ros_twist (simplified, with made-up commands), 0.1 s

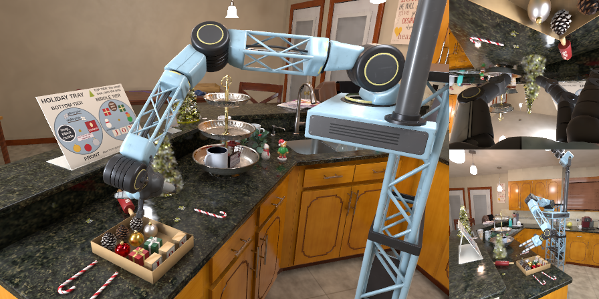R 606 407 187, 39 -70 -59, 88 48 1, 50, tips 0 -40 176, 30 125 157, 0 34 178, -30 123 159. Base. Camera -94 1044 681, 52 -78 -35, -83 -56 1

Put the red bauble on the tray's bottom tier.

twist: {linear: {x: -0.006, y: 0.175, z: -0.048}, angular: {x: 0.05, y: 0.00, z: 0.31}}
gripper: {position: 0.042}
thumb: {thumb_x: 0.000, thumb_y: 0.013, thumb_z: 0.000}
index: {index_x: 0.000, index_y: 0.000, index_z: 0.000}
middle: {middle_x: 0.000, middle_y: 0.000, middle_z: 0.000}
ring: {ring_x: 0.000, ring_y: 0.000, ring_z: 0.000}
cmd_vel: {linear: {x: 0.000, y: 0.000}, angular: {z: 0.00}}
